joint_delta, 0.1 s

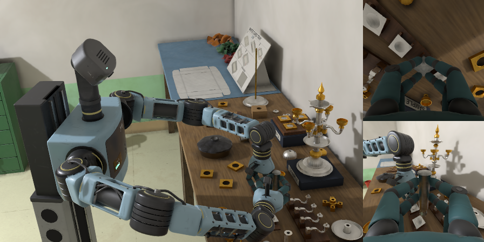R joints 97 35 -125 73 -140 -48 -38, 615 -41 185, 26 96 -4, 97 -26 3, 14, tips 19 -14 131, 19 17 130, -19 16 130, -19 -15 130. L joints 76 20 -74 64 73 -94 8, 579 120 50, 0 0 -100, -83 56 0, 4, tips 19 10 130, 19 -10 130, -19 -10 130, -19 11 130. Torso joints 587. Base. Camera 528 -1170 967, -15 88 -45, 99 13 -6

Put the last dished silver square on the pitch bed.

R501501500503500501499486t500529484i501458470m501457467r501542466 L512546511561518471438496t500498499i500504498m500505498r500495498 B500500500
